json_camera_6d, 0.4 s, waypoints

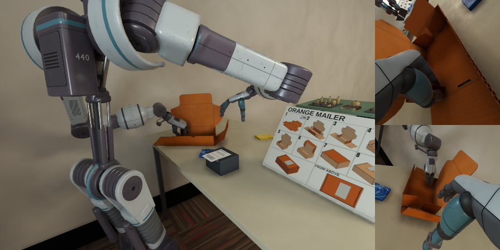R 276 -54 1170, -10 92 38, -89 -25 38, 113, tips 22 -8 153, 30 125 155, 6 126 155. L -41 81 1316, 10 78 62, -100 7 6, 0, tips 20 -46 152, 26 -63 152, 6 -63 154. Base. Camera 481, -9 -95 -29
{"right": {"position": [0.276, -0.054, 1.170], "rotation": [-0.447, 0.299, -0.843, -0.889, -0.252, 0.382], "gripper": 0.113, "thumb": [0.022, -0.008, 0.153], "index": [0.030, 0.125, 0.155], "middle": [0.006, 0.126, 0.155]}, "left": {"position": [-0.041, 0.081, 1.316], "rotation": [-0.003, 0.625, -0.780, -0.995, 0.075, 0.063], "gripper": 0.000, "thumb": [0.020, -0.046, 0.152], "index": [0.026, -0.063, 0.152], "middle": [0.006, -0.063, 0.154]}, "base": [0.000, 0.000, 0.000]}

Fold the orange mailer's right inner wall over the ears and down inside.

{"right": {"position": [0.261, -0.038, 1.149], "rotation": [-0.806, 0.236, -0.543, -0.591, -0.386, 0.708], "gripper": 0.110, "thumb": [0.022, -0.005, 0.154], "index": [0.030, 0.122, 0.155], "middle": [0.006, 0.126, 0.155]}, "left": {"position": [-0.041, 0.099, 1.323], "rotation": [-0.007, 0.620, -0.784, -0.996, 0.062, 0.058], "gripper": 0.001, "thumb": [0.025, -0.074, 0.140], "index": [0.028, -0.048, 0.146], "middle": [0.007, -0.053, 0.149]}, "base": [0.000, 0.000, 0.000]}
